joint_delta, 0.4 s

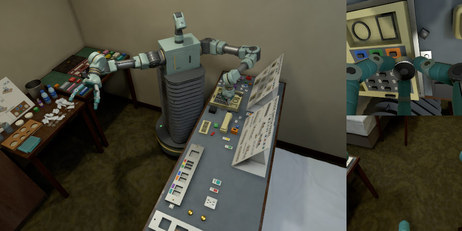R joints 151 83 -111 89 -142 91 -58, 485 -683 436, 76 -43 -49, -64 -63 -44, 142, tips 0 -82 147, 71 41 147, -71 41 147. L joints 100 36 -103 106 -116 114 6, 440 198 91, -17 17 -97, 89 -40 -22, 26, tips 0 21 146, 19 -11 146, -18 -10 146. Torso joints 291. Base. Camera 1443 -535 1182, -67 21 -71, 35 93 -6

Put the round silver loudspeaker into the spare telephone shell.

R499500500498501498500500t500500500m500500500 L530561369512494517223485t500493497i491505496m508505496 B500500500
